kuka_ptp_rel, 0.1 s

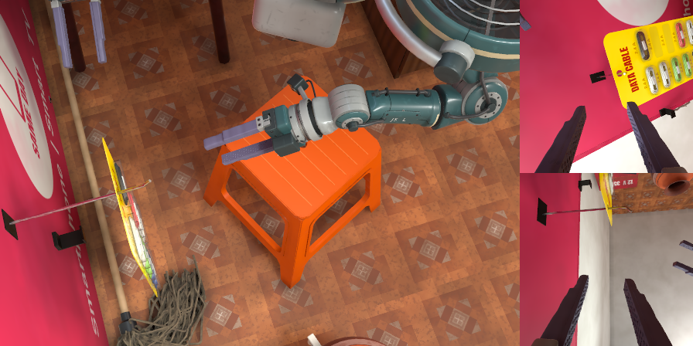R joints -33 46 38 119 103 -51 -45, 339 -282 1045, 74 55 -38, -57 82 9, 46. L joints 16 34 -47 121 31 -39 88, 356 -19 977, 55 -72 -42, -15 41 -90, 53. Torso joints 616. Camera 739 230 2045, -33 -15 -93, -46 89 2

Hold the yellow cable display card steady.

R: PTP_REL {A1 2.50, A2 -1.61, A3 -0.18, A4 -1.97, A5 2.96, A6 -1.36, A7 -4.51}
L: PTP_REL {A1 -1.53, A2 -5.15, A3 -0.08, A4 -3.69, A5 -3.25, A6 4.01, A7 -0.23}
